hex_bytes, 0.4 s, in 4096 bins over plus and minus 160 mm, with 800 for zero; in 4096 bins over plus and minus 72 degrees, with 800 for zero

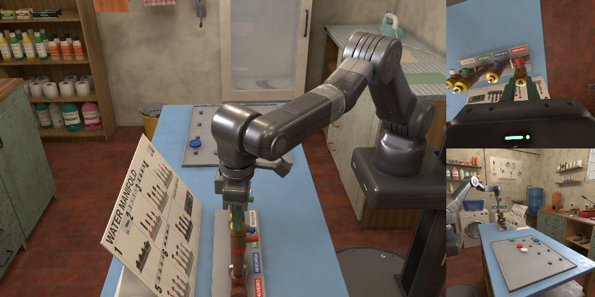R 17 557 619, 0 100 0, -14 0 -99, 23. Base. Camera 791, -1 52 85, 100 3 0

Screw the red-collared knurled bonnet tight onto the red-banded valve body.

80A7F58827FD7FA802CB5800800800
